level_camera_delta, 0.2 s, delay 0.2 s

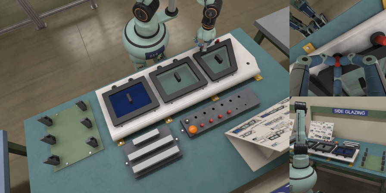R 245 794 718, 0 100 0, 81 0 -59, 10, tips 0 -14 131, 11 6 132, -11 7 132. Base. Camera 866, -10 88 47, 99 11 0

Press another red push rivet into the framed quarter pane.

R500499500500500500511t500493501i506503501m494503500 B500500500
